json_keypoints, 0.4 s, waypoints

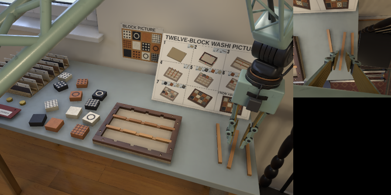R 778 -489 57, 0 1 -100, -17 -99 -1, 29. Camera 193 -326 614, 77 22 -60, 30 -96 3
{"arm": {"points": [778.4, -489.3, 177.2, 782.3, -464.3, 57.3, 773.8, -512.9, 57.1]}}

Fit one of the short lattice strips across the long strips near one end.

{"arm": {"points": [782.0, -488.3, 148.3, 786.2, -463.9, 28.3, 778.0, -512.6, 28.3]}}
